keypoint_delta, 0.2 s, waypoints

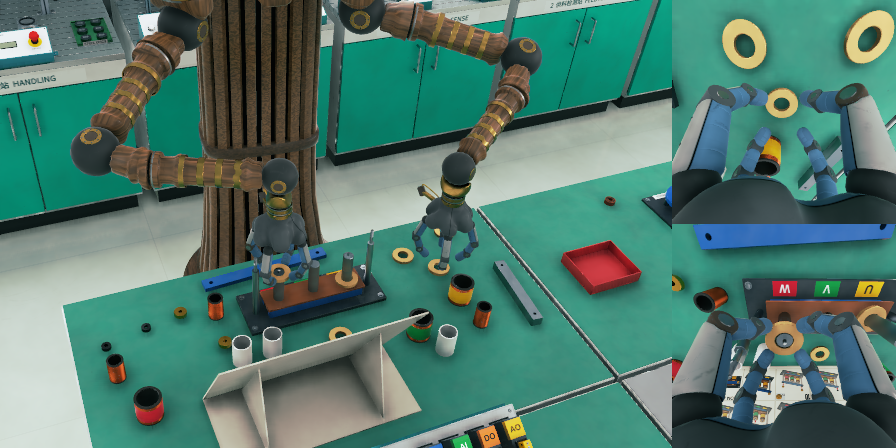R -64 1334 1367, 0 100 0, 93 0 -38, 54, tips 0 -36 178, 37 0 178, 0 37 178, -37 0 178. L 367 1422 1545, 0 100 -1, 12 1 99, 68, tips 0 44 178, 44 0 179, 0 -44 179, -44 0 178. Base. Camera 1478, 4 65 76, 100 -6 0

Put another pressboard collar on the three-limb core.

R504523501508498493481500505t500501499i497501499m500497499r502500499 L497527498501499505500499496t500500500i500500499m500501500r500500500 B500500500
